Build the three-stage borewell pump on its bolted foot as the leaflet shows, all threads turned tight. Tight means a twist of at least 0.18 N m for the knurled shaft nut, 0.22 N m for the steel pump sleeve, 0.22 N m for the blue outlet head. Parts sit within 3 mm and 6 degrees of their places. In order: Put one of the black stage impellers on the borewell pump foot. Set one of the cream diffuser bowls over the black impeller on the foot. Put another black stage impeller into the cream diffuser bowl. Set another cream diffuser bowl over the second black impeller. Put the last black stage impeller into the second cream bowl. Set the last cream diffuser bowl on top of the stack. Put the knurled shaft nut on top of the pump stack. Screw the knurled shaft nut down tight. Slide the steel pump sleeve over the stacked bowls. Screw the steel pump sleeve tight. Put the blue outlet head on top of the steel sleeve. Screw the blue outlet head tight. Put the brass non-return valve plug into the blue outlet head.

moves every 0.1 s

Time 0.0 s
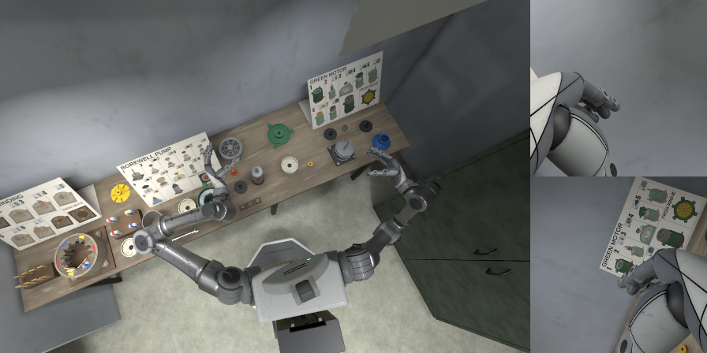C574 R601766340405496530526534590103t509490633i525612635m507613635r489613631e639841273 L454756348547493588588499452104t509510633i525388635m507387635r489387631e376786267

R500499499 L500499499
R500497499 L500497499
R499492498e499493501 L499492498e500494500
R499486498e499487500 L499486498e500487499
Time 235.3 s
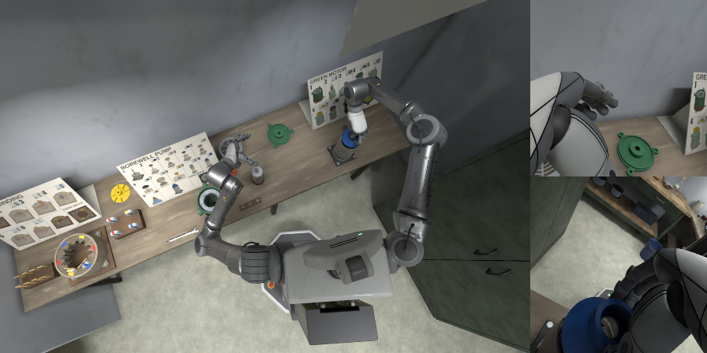C574 R598797384500600500530500405048t513518634i526581635m507582635r489546560e629712343 L479785362573564523531499405104t508515630i525383632m507383633r488382628e430812262

R501504496501500501500t502524495
R501503497t502524495
R501503498t502524495
R500503499t502524495
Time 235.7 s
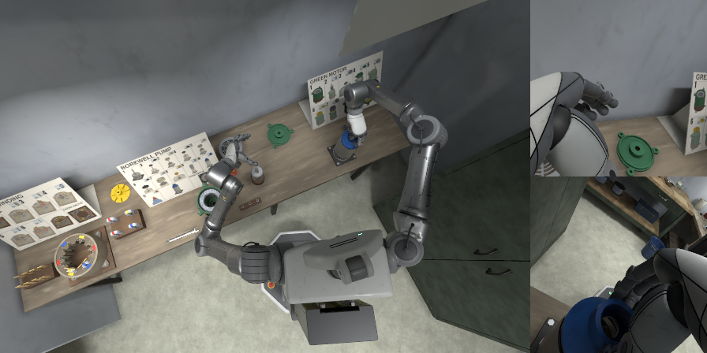C574 R598800383499600501530501405048t513518634i526581635m507582635r489546560e630713343 L480785362573564523531499405104t508515630i525383632m507383633r488382628e430812262

R500501499t502524495
Rt502524495i498489498
Rt502524495
Rt502524495
Rt502524495
Rt502524495e493498502
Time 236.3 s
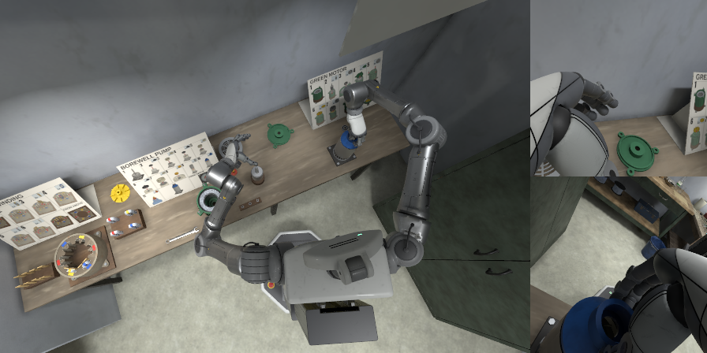C574 R598801383499600501530501405048t513518634i526581635m507582635r489546560e629714343 L480785362573564523531499405104t508515630i525383632m507383633r488382628e430812262

Rt502524495e490494502
R500498498t502524495e490493501
R500498498500508500500t502524495e497503502
R501498498500519499500t502524495
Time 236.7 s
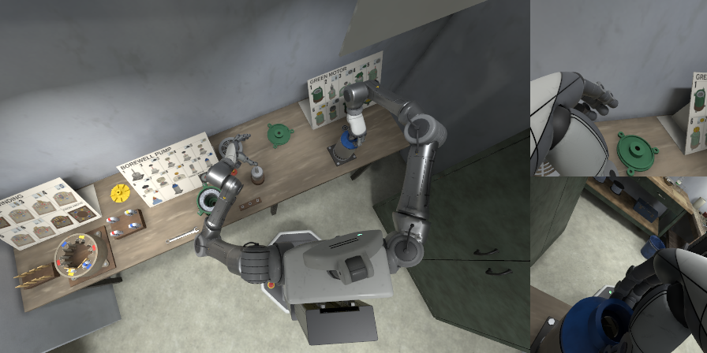C574 R598801383499600501526501404048t513517634i526581635m507582635r489546560e627712343 L479785362573564523531499405104t508515630i525383632m507383633r488382628e430812261

R501498498500534500500t502524495
R502498498500546500500t502524495
R502498497500554501500t502524495
R502498497500556501500t502524495
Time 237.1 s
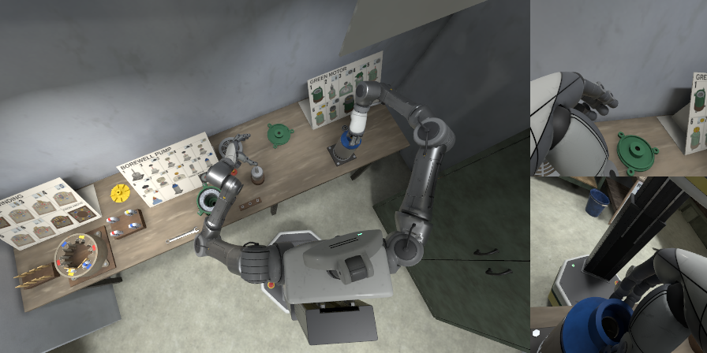C574 R598801383501600501468501405048t513517634i526581635m507582635r489546560e638715340 L479785362573564523531499405104t508515630i525383632m507383633r488382628e430812261

R501498497500556501500t502524495
R501498497500556501500t502524495
R501498497500556502500t502524495
R501498497501556502500t502524495e539490472
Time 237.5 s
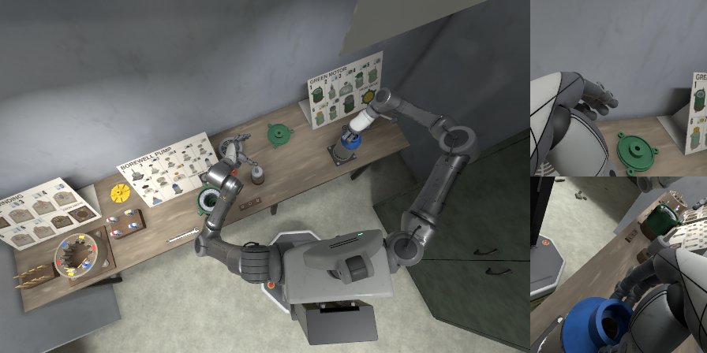C574 R598801383501600500410501457048t513517634i526581635m507582635r489546560e656713330 L480785362573564523531499405104t508515630i525383632m507383633r488382628e430812261

R501498497501556501500t502524495
R500497497501556501500t502524495
R500498497500556501500t502524495
R500498497500556501500t502524495
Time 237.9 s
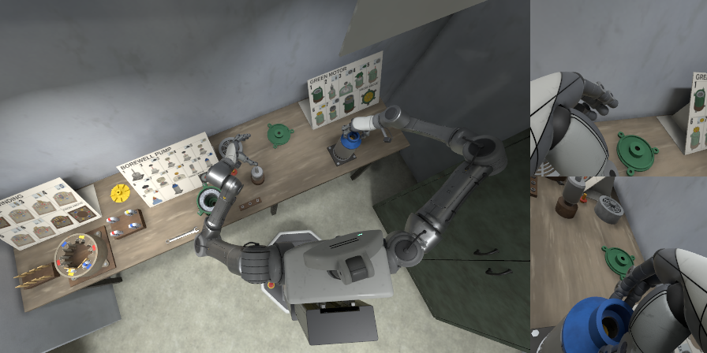C574 R597801383501600500406501535048t513518634i526581635m507582635r489546560e666704320 L480785362573564523531499405104t508515630i525383632m507383633r488382628e430812262

R499498497501546501500t502524495
R499497497501532501500t502523495
R499497497501522500500t502523495
R498496498501519500500t501523495m499487497e492492502
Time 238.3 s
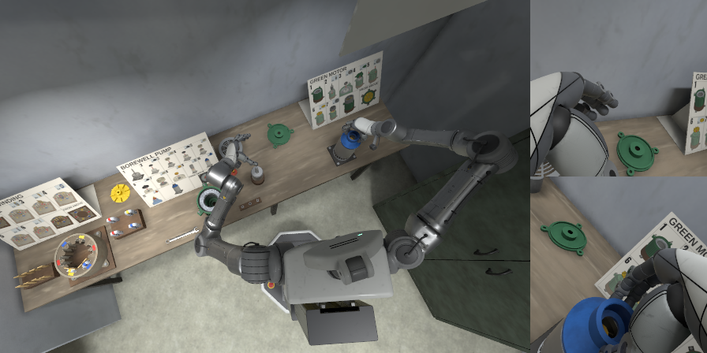C574 R598801383499600500436500577048t513518634i526582635m507583635r489546560e661693319 L480785362573564523531499405104t508515630i525383632m507383633r488382628e430812262

R499497497501519500500t501523495e498499501
R501498496500521499500t502526495i499491498m500490497e499503502
R499498498501532499500t501524495i499489498m500488496e497507506
R499498498500545499500t501523495e497517511
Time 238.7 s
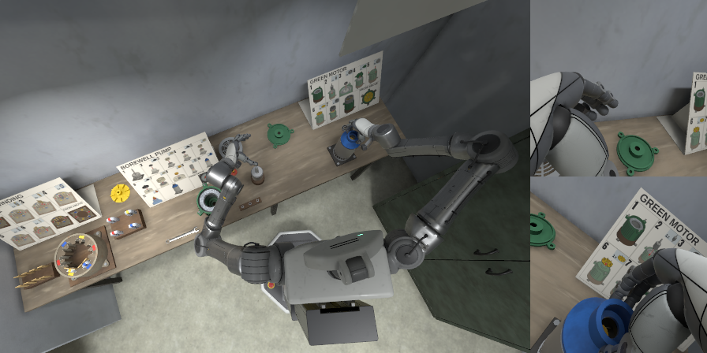C574 R597801383499600500465499594047t513518634i526581635m507582635r489546560e662693319 L480785362573564523531500405104t508515630i525383632m507383633r488382628e430812262

R499498498500553499500t501524495e494527518
R499498498500555499500t501523495e482525525
R499498498500556499500t501523495m500488497
R499498498500556499500t501523495e453504531
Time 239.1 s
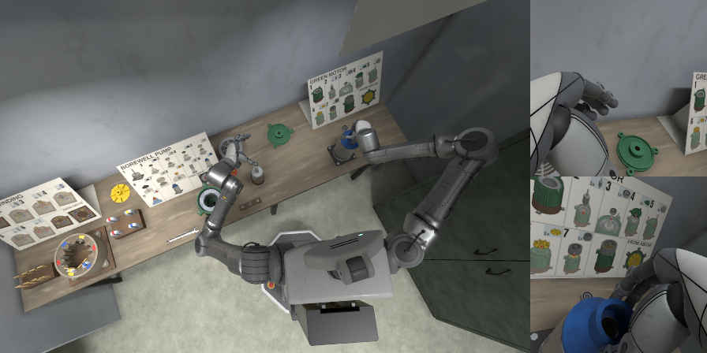C574 R598801383499600500541500591047t513518634i526581635m507582635r489546560e656702327 L480785362573564523531499405104t508515630i525383632m507383633r488382628e430812262

R500498498499556499500t501523495
R500498498499555499500t501523495e453501524
R500498498499546499500t501523495
R500498498499534499500t501523495
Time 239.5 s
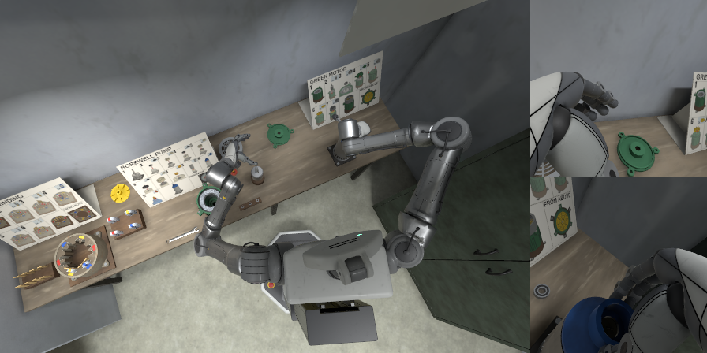C574 R598801383499600501592501539047t513518634i526581635m507583635r489546560e640702336 L479785362573564523531499405104t508515630i525383632m507383633r488382628e430812262

R500498498500519499500t501523495
Rt501523495
R500498498500501500500t501523495
Rt501523495
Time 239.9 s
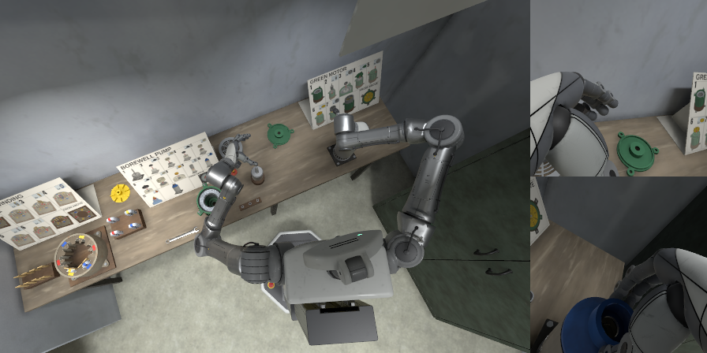C574 R598801383500600501597500523048t513518634i526581635m507583635r489546560e636703338 L479785362573564523531499405104t508515630i525383632m507383633r488382628e430812262

R500500498t501519497i498491499m500490498
Rt500507499i499497499m500496499
Rt500499500i500501500m500501500
hold
Rt500499500
Rt500499500i500501500m500501500
R501500499500498500500t500497500i500502500m500502500
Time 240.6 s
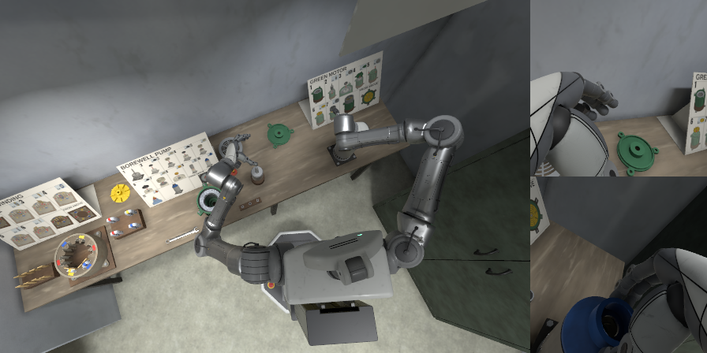C574 R597801383500600501597500523052t513516634i527584635m507585635r489546560e636703338 L479785362573564523531500405104t508515630i525383632m507383633r488382628e430812262

R500500499500489500500t499494500i499507500m500506500r500499503
R500500499500477500500t499494500i499508500m500507500r500498506
R501499498500462500500i499506500m500505500r500497507e525495488
R502499498500449501500r500498507
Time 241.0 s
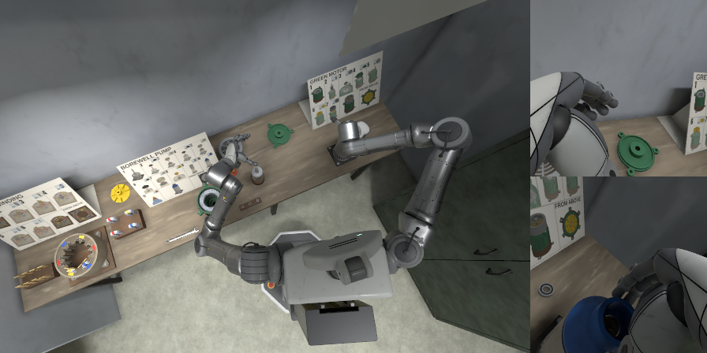C574 R597801383501600500580500560065t512510634i526592635m507592635r489544566e642702335 L479785362573564523531499405104t508515630i525383632m507383633r488382628e430812262

R501499498500443501500r500499505e545498476
R501499497500442501500r500500504
R501499498501441501500
R501500498501441501500
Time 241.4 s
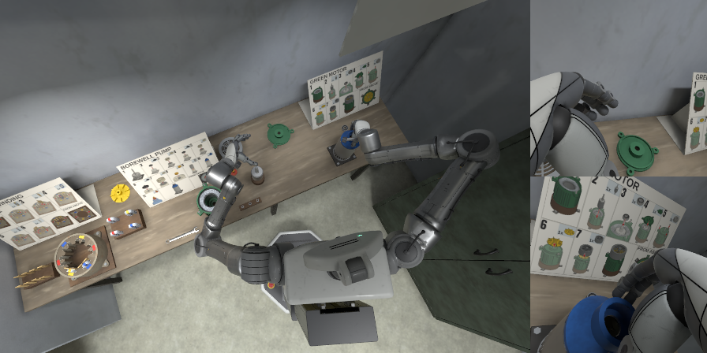C574 R597801383501600500510500600066t512510634i526592635m507592635r489543571e660703325 L480785362573564523531500405104t508515630i525383632m507383633r488382628e430812262

R501499498501441501500
R501499498500441502500
R501499498500441502500t500501500e497479493
R501497500501443502500
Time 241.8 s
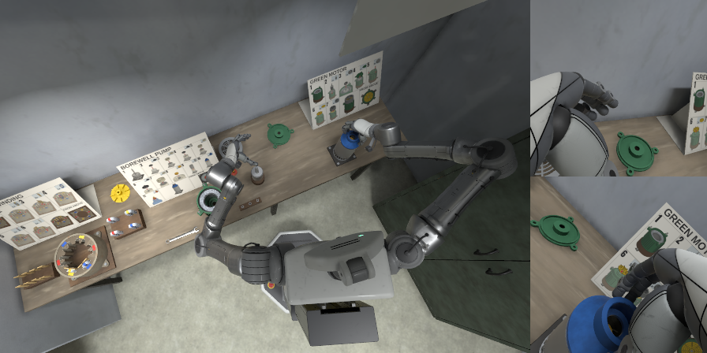C574 R597802382501600500432500573066t512510634i526592635m507592635r489543571e668700317 L480785362573564523531500405104t508515630i525383632m507383633r488382628e430812262

R500495502501449502500e467474516
R501496501500457501500e475493517
R503500497499460499500e484508517
R503500497499455500500e488521519
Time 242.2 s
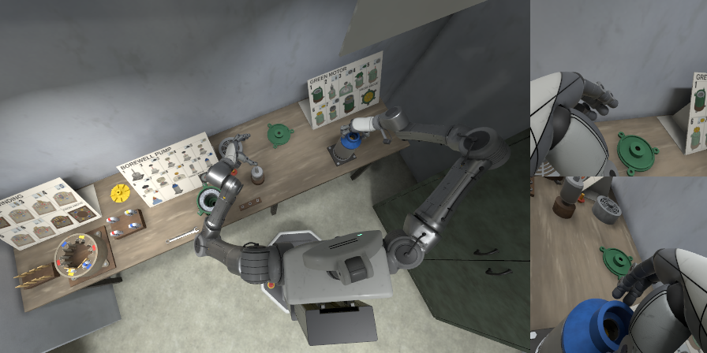C574 R597801383500600502402500519065t512510634i526592635m507592635r489543571e658695322 L479785362573564523531499405104t508515630i525383632m507383633r488382628e430812262

R502499498499448500500e488535524
R502500499499443499500e485545527
R502500500499442499500e480548528
R502500500499442499500
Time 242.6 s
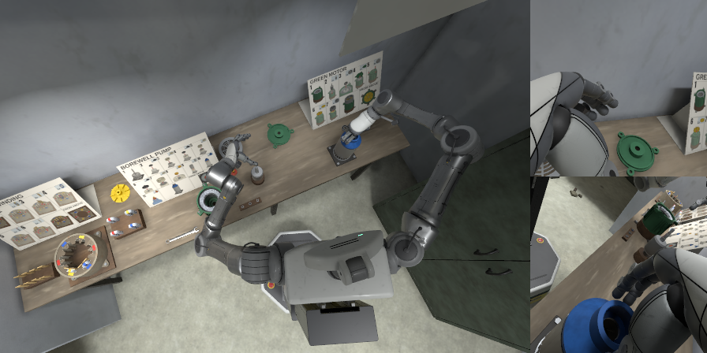C574 R598801383499600502419500442065t512510634i526592635m507592635r489543571e654710331 L480785362573564523531499405104t508515630i525383632m507383633r488382628e430812262

R502500500499442498500
R500499500499442498500
R499498500499442498500
R499498500500441498500
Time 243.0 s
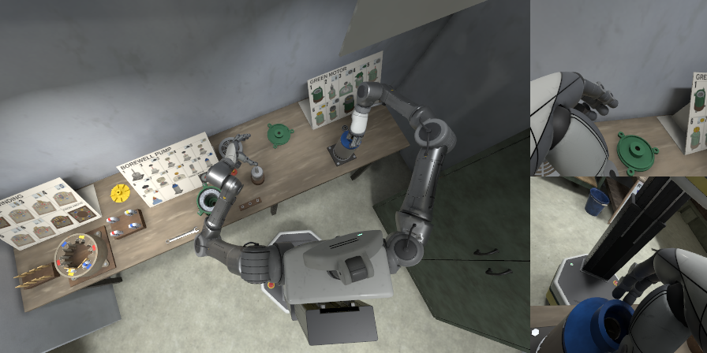C574 R598801383499600501489501401065t512510634i526592635m507592635r489543571e637715341 L479785362573564523531499405104t508515630i525383632m507383633r488382628e430812262

R499499499500442498500
R499498499500451498500
R500498499500463498500
R500498500500478499500
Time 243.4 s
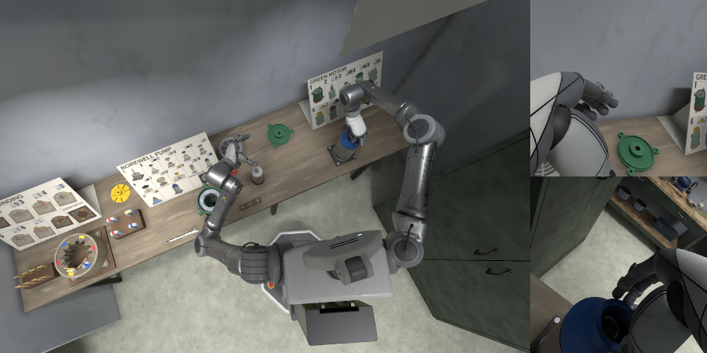C574 R598801383499600500550501413065t512510634i526592635m507592635r489543571e626712343 L479785362573564523531500405104t508515630i525383632m507383633r488382628e430812262

R501499499500491499500
hold
hold
R500499499500500500500
R500499499
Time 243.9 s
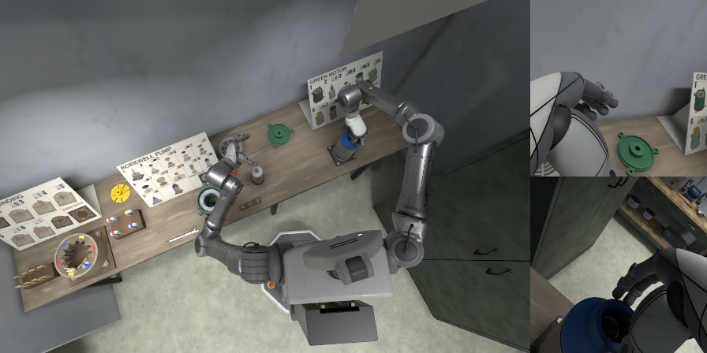C574 R598801383500600500553500415065t512510634i526592635m507592635r489543571e625711344 L479785362573564523531499405104t508515630i525383632m507383633r488382628e430812261

Rt500503500i500497500m500497500
Rt501505500i500495500m500495500
Rt501505500i500495500m500495500
R501499499500501500500t501505500i500495500m500495500
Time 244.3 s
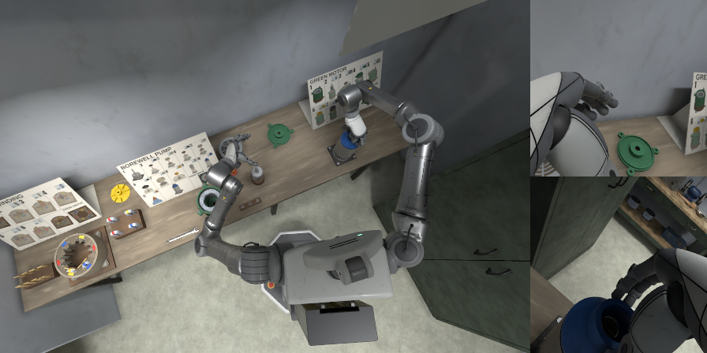C574 R598801383500600500553500415057t513514634i526588635m507588635r489543571e625711344 L479785362573564523531500405104t508515630i525383632m507383633r488382628e430812261

Rt501504500i500495500m500495500
Rt501504500i500495500m500495500
Rt500499500i500495500m500495500
Ri500499500m500499500
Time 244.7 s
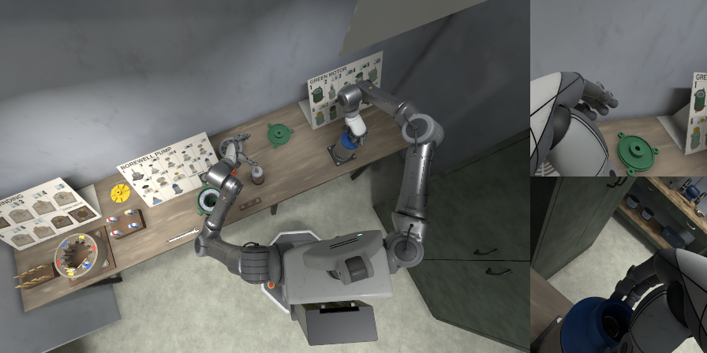C574 R598801383500600500552500415051t513516634i526583636m507583636r489543571e625711344 L479785362573564523531499405104t508515630i525383632m507383633r488382628e430812261

R501500498500505500500t500507500i500497500m500497499r500500499
R501500499500516500500t501518498i499494499m500494498r500500497e500506501
R501500499500529500500t502525496i499489498m499489497
R502500498501544500500t502523495r500500497
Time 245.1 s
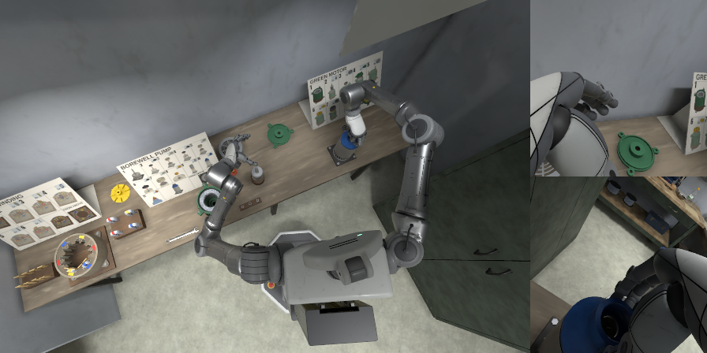C574 R597801383500600500533500406048t513518634i526582635m507582635r489543569e626713344 L479785362573564523531499405104t508515630i525383632m507383633r488382628e430812262

R502500497501554501500t502524495i499487498m499487497r500500497
R502499497500558501500t501524495m500488497r500500497
R502499497500559501500t501524495r500500497
R502500497500559501500t502525495r500501497e545498480
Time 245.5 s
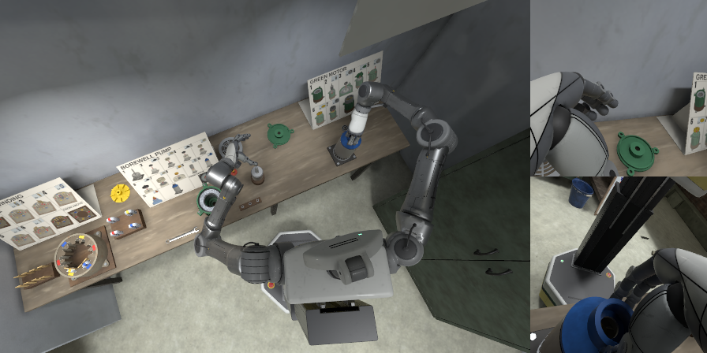C574 R597801383501600501456501410047t513517634i526581635m507580635r489543565e641716339 L479785362573564523531499405104t508515630i525383632m507383633r488382628e430812261

R502499497500559502500t501525495r500501497
R502499497500559502500t501525495m500490497r500501497
R502499497500559501500t501525495r500501498
R502499496501559501500t501525495r500501498e536483469
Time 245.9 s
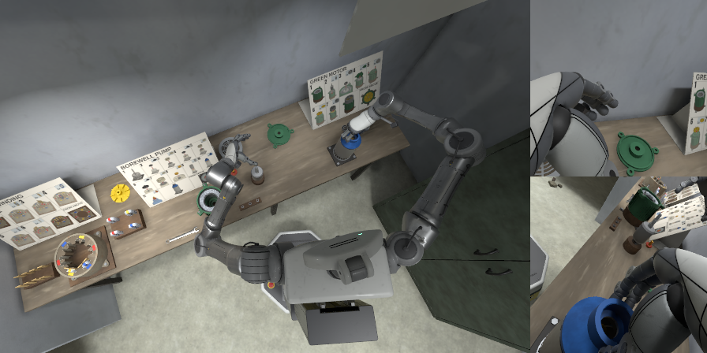C574 R597801383501600500404501473047t513517634i526581635m507581635r489545562e659712328 L479785362573564523531499405104t508515630i525383632m507383633r488382628e430812261

R501499496501559501500t501525495r500502499
R501500496501559501500t501525495
R500499496500552501500t501524495
R500499495500539501500t501524495
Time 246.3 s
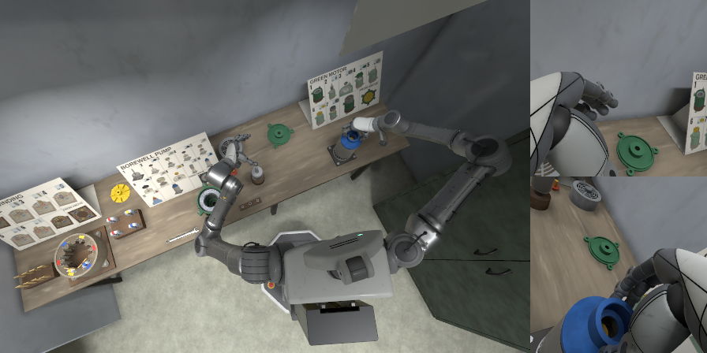C574 R598801383500600500414500551047t513518634i526581636m507581635r489547561e666701319 L480785362573564523531500405104t508515630i525383632m507383633r488382628e430812262

R499499496501526501500t501524495m500488497
R499499496501520500500t501523495
R497498496501519500500t501523495
R498499496500520500500t501523495i498487497e491491503
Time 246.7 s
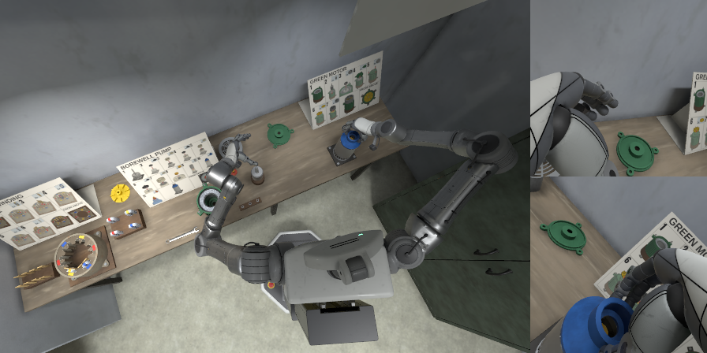C574 R598801383499600501436499577047t513518634i526581636m507581635r489547561e662693319 L480785362573564523531499405104t508515630i525383632m507383633r488382628e430812262

R498499497500525500500t501523495e495497503
R499499497499539500500t501525495m500489497e495504506
R498499497500552500500t501524495e495515512
R498499497500558499500t501525495e493527519
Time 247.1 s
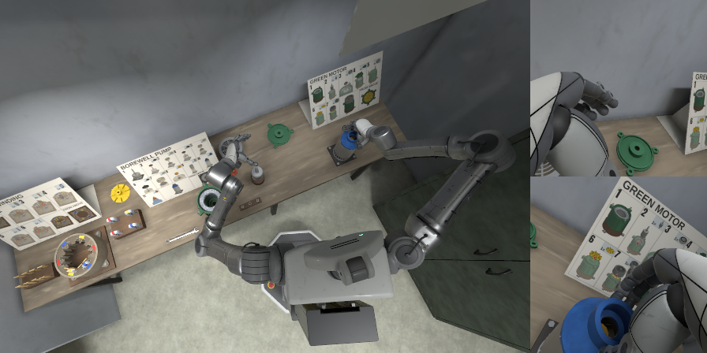C574 R598802384498600500483499599047t513517634i526581635m507581635r489547561e661695320 L480785362573564523531500405104t508515630i525383632m507383633r488382628e430812262

R498499497500559499500t501524495e483529526
R498499498499558499500t501524495
R498499498499558499500t500524495
R498499498500558499500t500524495e450502528
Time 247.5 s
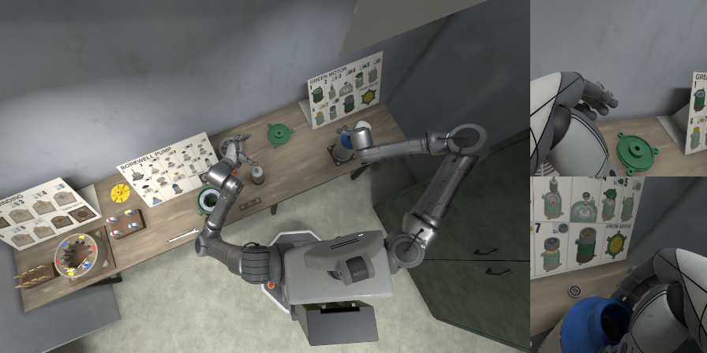C574 R598802383498600500562501578047t513518634i526581635m507581635r489547561e651702331 L480785362573564523531500405104t508515630i525383632m507383633r488382628e430812262

R498499498500554499500t500524495
R499499499499544499500t500524495
R499499499499530499500t500524495
R499499499500515499500t500524495
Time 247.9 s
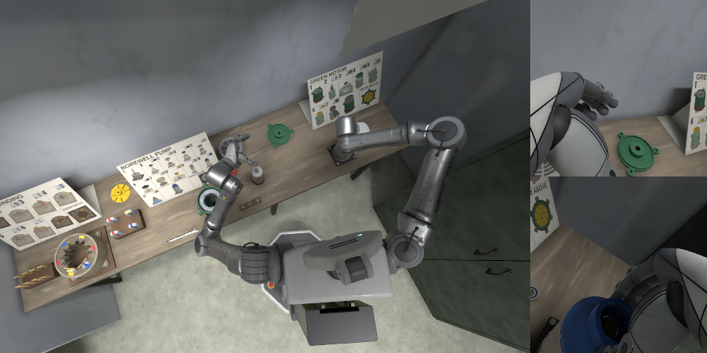C574 R598802383500600500596500527047t513518634i526581635m507581635r489547561e638704337 L479785362573564523531499405104t508515630i525383632m507383633r488382628e430812262

Rt500524495
R499499499t500524495
Rt500524495
Rt500515498i499492499m500493499
Rt500502500i500499500m500499500
Rt500499500i500501500m500501500
hold
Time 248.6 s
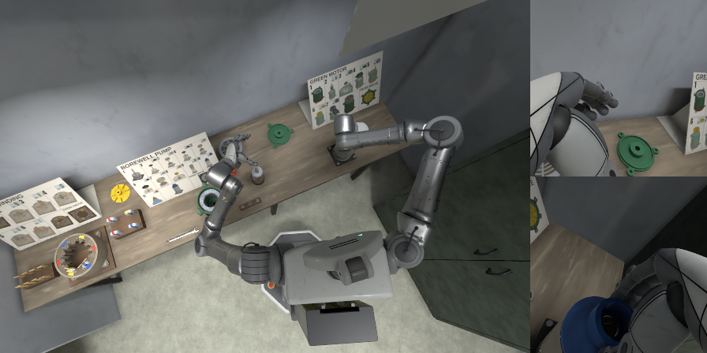C574 R598802383500600501597500523050t513516634i526583635m507583636r489547561e637704338 L479785362573564523531500405104t508515630i525383632m507383633r488382628e430812262

R500499499500499501500t500499500i500501500
R500499499t500499500m500500499
R500499499500495500500t499496500i500503500m500503500
R500500499500484500500t499494500i499508500m500509500r500498504
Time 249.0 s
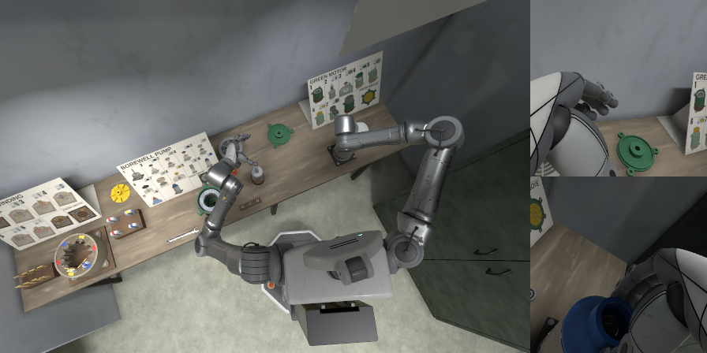C574 R597802383500600500596500528055t513514634i526586635m507585635r489547561e637704338 L479785362573564523531499405104t508515630i525383632m507383633r488382628e430812262

R500499499500471500500i499509500m500510500r500497507e515496493
R501499499500457500500i500505500m500507500r500497507
R501499498500446500500m500501500r500499506e539497480
R502500497500442501500r500500504
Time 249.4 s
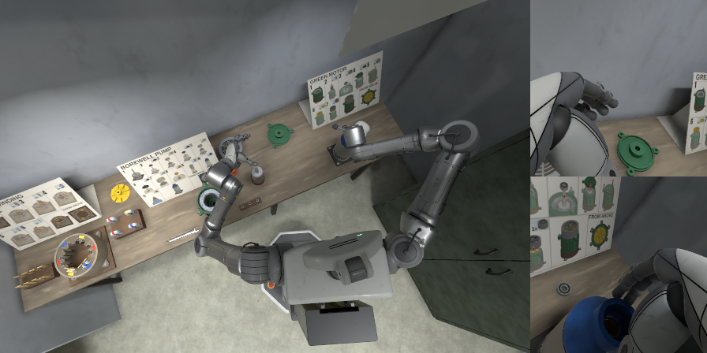C574 R597802383501600499560500580066t512510634i526592635m507593635r489543569e648702333 L479785362573564523531500405104t508515630i525383632m507383633r488382628e430812262

R501499497501441501500i500499500e547503471
R501500497501441501500
R501500497500441501500r500500501e545512468
R502500498500441501500
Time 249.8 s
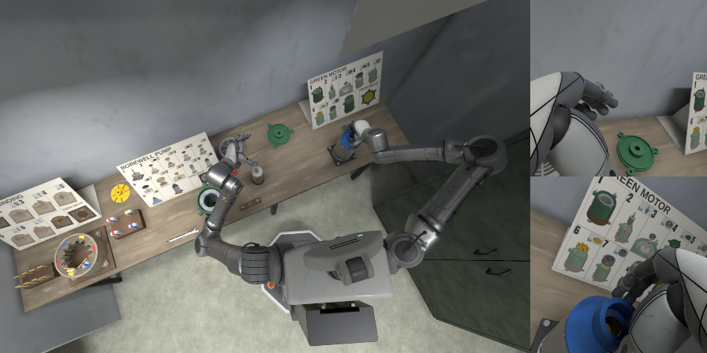C574 R597802383502600499480501598066t512510634i526592635m507592635r489544571e666704321 L479785362573564523531499405104t508515630i525383632m507383633r488382628e430812262

R502499498500441502500e513490484
R500499498500441502500
R499497500501446502500
R500496502501456502500e469479516
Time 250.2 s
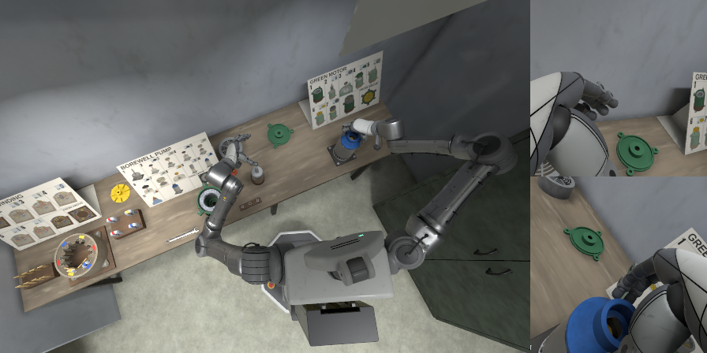C574 R597802383500600502416499555066t512510634i526592635m507592635r489544571e663695319 L480785362573564523531500405104t508515630i525383632m507383633r488382628e430812262

R502496500500465501500e480497514
R505501496498468499500e488509513
R503500498499463500500e490519517
R501500499499453500500e490531521
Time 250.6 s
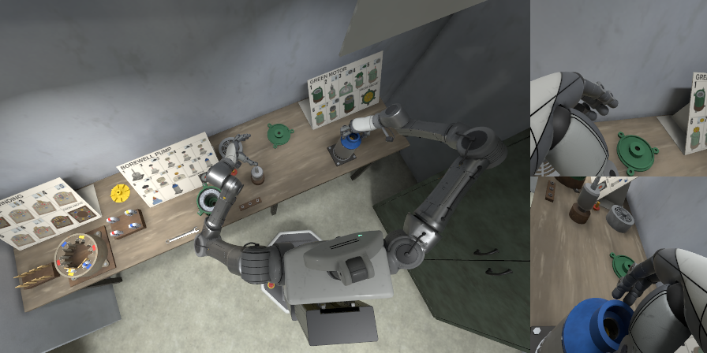C574 R597801383500600502400500506066t512510634i526592635m507592635r489544571e658697324 L480785362573564523531500405104t508515630i525383632m507383633r488382628e430812262

R501500499499445500500e486542526
R502501499499442499500e481548528
R502500500499442499500e471542529
R502500499499442498500
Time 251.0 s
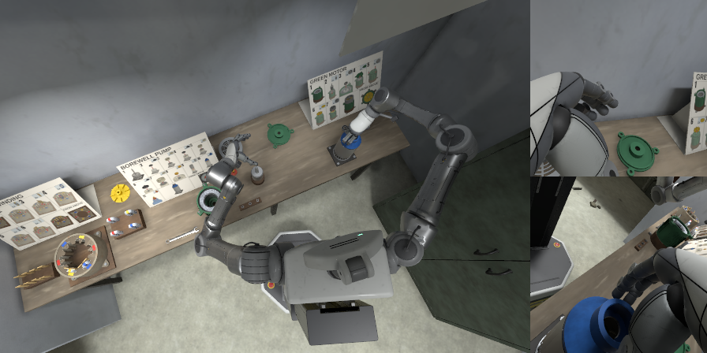C574 R598802383499600502428500431066t512510634i526592635m507592635r489544571e652713333 L480785362573564523531499405104t508515630i525383632m507383633r488382628e430812262

R500499499499441498500
R499498499499441498500
R498498499499442498500
R499499499500442498500
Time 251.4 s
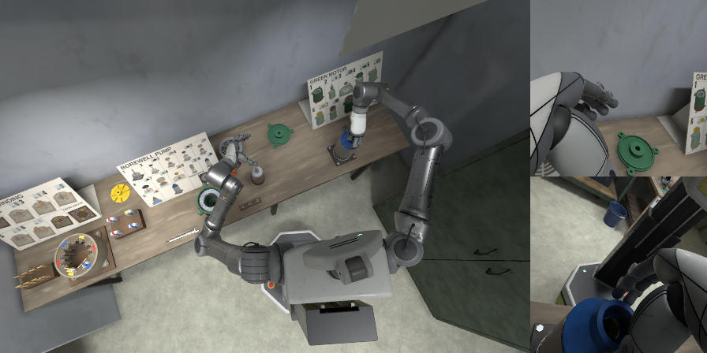C574 R598802383499600501503501400066t512510634i526592635m507592635r489544571e634716342 L479785362573564523531499405104t508515630i525383632m507383633r488382628e430812262

R500499500500448498500e464490508
R500498500500459499500
R500498499500473499500
R501499499500487499500
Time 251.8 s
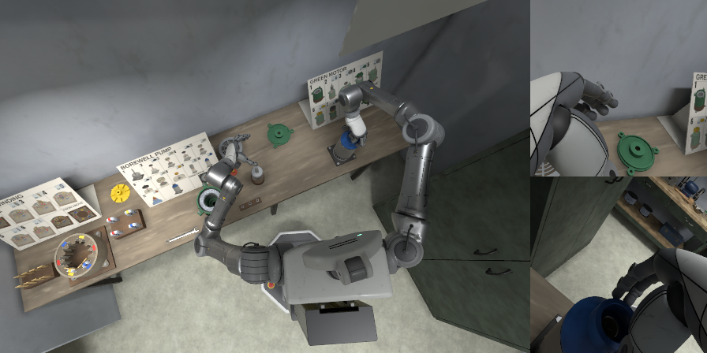C574 R598802383499600501553501415066t512510634i526592635m507592635r489544571e625711343 L479785362573564523531500405104t508515630i525383632m507383633r488382628e430812262

hold
R501500499
hold
hold
hold
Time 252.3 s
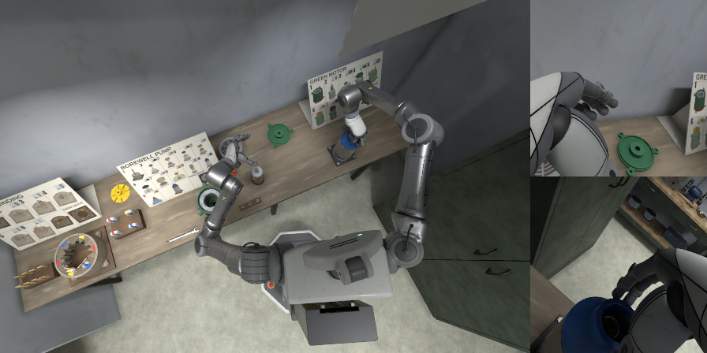C574 R598802383500600500553501415066t512510634i526592635m507592635r489544571e625711344 L479785362573564523531499405104t508515630i525383632m507383633r488382628e430812262

R502499497
hold
hold
hold
Rt501504500i500497500m500496500
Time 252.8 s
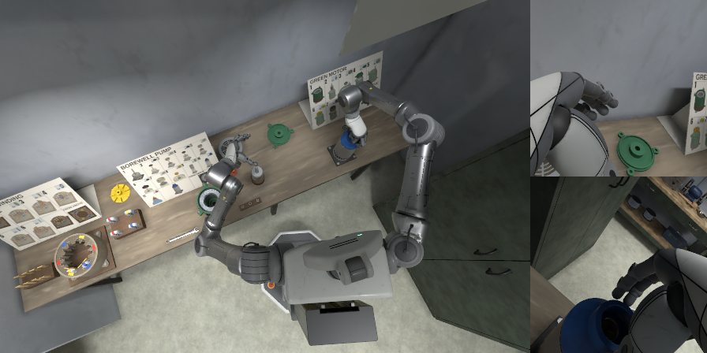C574 R598802383500600500553501415066t512510634i526591635m507592635r489544571e625710343 L479785362573564523531499405104t508515630i525383632m507383633r488382628e430812262

R501499499500501500500t501505500i500495500m500495500
Rt501505500i500495500m500495500
Rt501505500i500495500m500495500
Rt500499500i500495500m500495500
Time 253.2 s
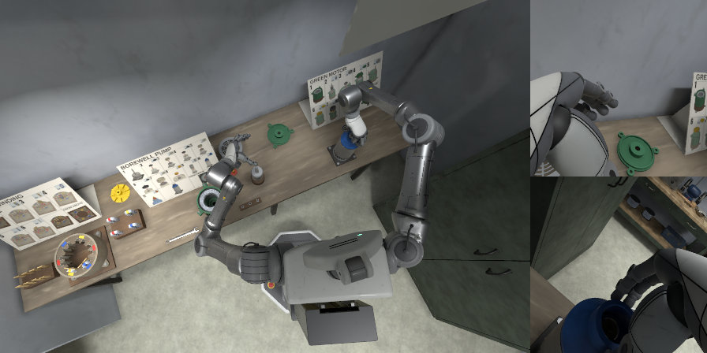C574 R598802383500600500553500415055t513514634i526585635m507586635r489544571e625711343 L479785362573564523531499405104t508515630i525383632m507383633r488382628e430812262

R501499498500501500500t500499500i500495500m500495500
Ri500495500m500495500
R501500499500503500500i500495500m500495500
R501500499500512500500i500495500m500495500
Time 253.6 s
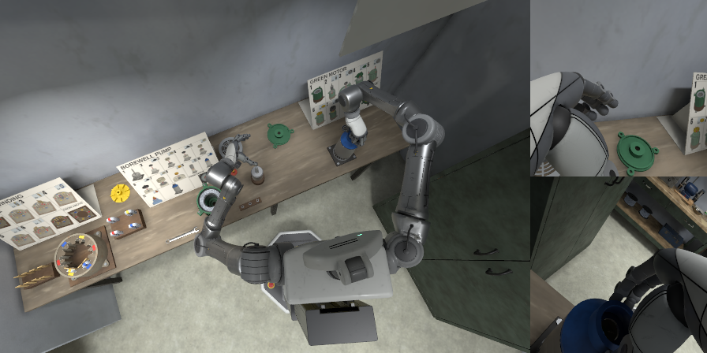C574 R598802383500600500549500413052t512512634i526580636m507580636r489544571e625711343 L479785362573564523531500405104t508515630i525383632m507383633r488382628e430812262

R500499499500524500500i500498500m500500499
R500500499500539501500t501510499i499496499m500496498r500500499
R501500498500551501500t501519498i499493498m499492497r500500497e525514496
R501500498500557501500t502525497i498489498m499488497
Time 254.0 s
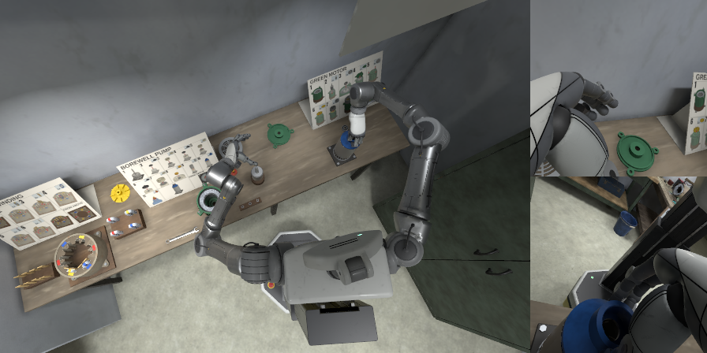C574 R598802383500600500492500400048t513515634i526579635m507580635r489544569e632715343 L479785362573564523531499405104t508515630i525383632m507383633r488382628e430812262

R501499498501558501500t501523497r500500497
R501499498501559501500t501523496i498487498m500486497r500500497
R501500498500559501500t501523496r500500497e545494477
R502500498500559501500t501523496i499487497r500500497
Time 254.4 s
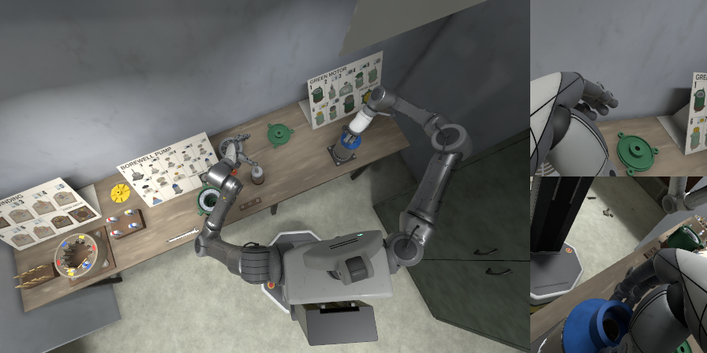C574 R597802383501600500420501440047t513516634i526579636m507580635r489544566e649715335 L479785362573564523531500405104t508515630i525383632m507383633r488382628e430812262

R502500498500559501500t501523496r500501497
R502500498501558501500t501523496r500501497
R503500498501559501500t501523496r500501497
R503500497501559501500t501523496r500501497
